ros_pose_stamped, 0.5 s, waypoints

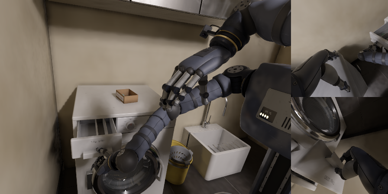R 668 -296 757, 46 -89 1, 1 -1 -100, 2, tips 14 33 124, 17 55 123, 6 44 64, -10 41 57, -22 41 52. L 482 -17 1102, 0 0 -100, -100 0 0, 96, tips 15 12 123, 21 -106 124, 4 -106 125, -13 -107 122, -28 -104 102. Camera 704 274 1230, -35 -87 -34, -94 34 9
right_pose: {position: {x: 0.6677, y: -0.2958, z: 0.7573}, orientation: {x: -0.164, y: 0.683, z: -0.692, w: 0.169}}
right_gripper: {position: 0.0016}
right_thumb: {thumb_x: 0.0142, thumb_y: 0.0332, thumb_z: 0.1235}
right_index: {index_x: 0.0168, index_y: 0.0554, index_z: 0.1234}
right_middle: {middle_x: 0.0064, middle_y: 0.0441, middle_z: 0.0636}
right_ring: {ring_x: -0.0097, ring_y: 0.0414, ring_z: 0.0572}
right_little: {little_x: -0.0217, little_y: 0.0409, little_z: 0.0520}
left_pose: {position: {x: 0.4816, y: -0.0167, z: 1.1019}, orientation: {x: 0.707, y: -0.707, z: 0.000, w: 0.000}}
left_gripper: {position: 0.0960}
left_thumb: {thumb_x: 0.0151, thumb_y: 0.0120, thumb_z: 0.1231}
left_index: {index_x: 0.0211, index_y: -0.1057, index_z: 0.1242}
left_middle: {middle_x: 0.0040, middle_y: -0.1062, middle_z: 0.1253}
left_ring: {ring_x: -0.0125, ring_y: -0.1069, ring_z: 0.1216}
left_little: {little_x: -0.0281, little_y: -0.1044, little_z: 0.1022}

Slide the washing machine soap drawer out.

right_pose: {position: {x: 0.6675, y: -0.2518, z: 0.7556}, orientation: {x: -0.164, y: 0.693, z: -0.681, w: 0.170}}
right_gripper: {position: 0.0000}
right_thumb: {thumb_x: 0.0140, thumb_y: 0.0323, thumb_z: 0.1238}
right_index: {index_x: 0.0165, index_y: 0.0555, index_z: 0.1235}
right_middle: {middle_x: 0.0063, middle_y: 0.0440, middle_z: 0.0635}
right_ring: {ring_x: -0.0098, ring_y: 0.0413, ring_z: 0.0575}
right_little: {little_x: -0.0214, little_y: 0.0413, little_z: 0.0515}
left_pose: {position: {x: 0.4814, y: -0.0171, z: 1.1017}, orientation: {x: 0.707, y: -0.707, z: 0.000, w: 0.000}}
